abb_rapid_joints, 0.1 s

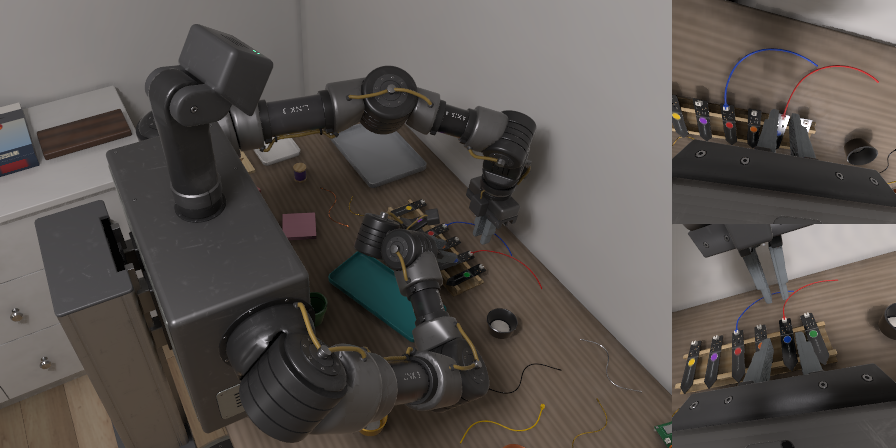R joints 47 -2 -70 98 -43 -100 -68, 540 75 62, 81 0 -59, 0 -100 0, 33. L joints 95 -7 -123 42 -73 32 142, 634 76 68, -8 0 -100, 1 -100 0, 16. Torso joints 759. Base. Camera -58 -651 1075, 30 63 -71, 90 -44 -1
T_ROB_R: MoveAbsJ [47.2,-2.3,-70.1,97.7,-42.8,-100.2,-67.7], vmax, fine, tool0;
T_ROB_R: g_MoveTo 32.5;
T_ROB_L: MoveAbsJ [95.1,-7.5,-123.3,42.0,-72.9,32.1,141.9], vmax, fine, tool0;
T_ROB_L: g_MoveTo 16.3;
Set_torso [759.4];
Set_base [0.0,0.0,0.0];

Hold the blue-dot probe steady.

T_ROB_R: MoveAbsJ [48.6,-1.8,-73.9,95.3,-41.9,-98.4,-63.9], vmax, fine, tool0;
T_ROB_L: MoveAbsJ [94.1,-8.7,-124.9,39.9,-72.6,33.5,140.8], vmax, fine, tool0;
